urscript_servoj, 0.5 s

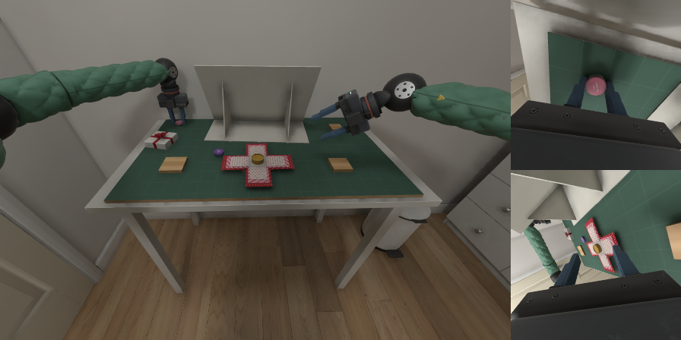R joints 101 71 -94 123 -61 42 -118, 681 -209 141, 27 78 -57, -19 -54 -82, 60. L joints 100 39 -101 70 99 -87 31, 966 332 30, 0 0 -100, 1 -100 0, 35. Torso joints 443. Base. Head -1 39. Camera 147 -2 413, 77 -1 -64, -1 -100 0
servoj([1.7612, 1.2334, -1.6357, 2.1441, -1.0604, 0.7292, -2.0680]) # right
rq_move(116) # right
servoj([1.7425, 0.6803, -1.7699, 1.2302, 1.7195, -1.5247, 0.5449]) # left
rq_move(175) # left
set_torso([0.443])
set_base([0.000, 0.000, 0.0000])
set_head([-0.0148, 0.6790])

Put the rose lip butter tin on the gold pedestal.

servoj([1.7615, 1.2340, -1.6357, 2.1449, -1.0606, 0.7292, -2.0677]) # right
servoj([1.8028, 0.7146, -1.7582, 1.3220, 1.7400, -1.5764, 0.6031]) # left
rq_move(186) # left
